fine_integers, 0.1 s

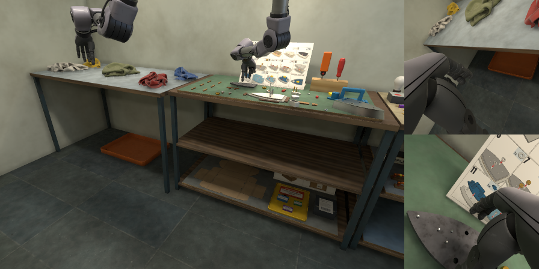R 453 -441 849, -1 0 -100, 57 -82 -1, 96, tips 15 -10 123, 26 104 125, 5 104 125, -11 40 66, -27 38 59. L 592 425 985, 0 0 -100, -100 0 0, 96, tips 15 12 123, 26 -105 124, 5 -106 125, -16 -106 122, -40 -102 103. Base. Camera -704 487 1141, 80 -42 -43, -47 -88 1
45320,-44132,84870,-29919,-9413,79,9600,1487,-989,12347,2574,10373,12495,500,10408,12513,-1129,3981,6566,-2706,3766,5913,59223,42472,98460,-22218,22207,-1,9600,1501,1197,12309,2592,-10542,12444,500,-10618,12530,-1612,-10634,12168,-3972,-10202,10319,0,0,0

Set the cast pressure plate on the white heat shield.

45335,-44135,82770,-29959,-9427,-51,9600,1481,-1014,12296,2584,10367,12469,500,10472,12494,-1128,3980,6677,-2706,3765,6026,59222,42480,98466,-22215,22213,-2,9600,1500,1196,12309,2592,-10542,12444,500,-10618,12530,-1612,-10634,12168,-3972,-10202,10319,22,10,1
